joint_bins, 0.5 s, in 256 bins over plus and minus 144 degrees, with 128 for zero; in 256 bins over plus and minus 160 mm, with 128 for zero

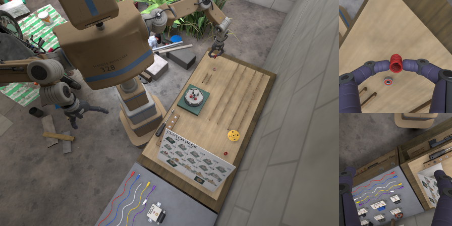R joints 143 27 -112 105 -83 46 72, 340 -227 1274, 0 0 -100, 0 100 0, 126, tips 0 -74 146, 0 74 147. L joints 66 98 -117 71 -41 17 -35, 99 708 901, 1 1 -100, 27 96 1, 15, tips 0 17 130, 0 -15 130. Torso joints 630. Base. Camera 755 -20 1961, -36 16 -92, 48 88 -4

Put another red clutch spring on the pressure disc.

128 128 128 128 128 128 128 255 128 128 128 128 128 128 127 130 141 146 117 116 122 0 128 128 128 128 128 128 127 128 128 128
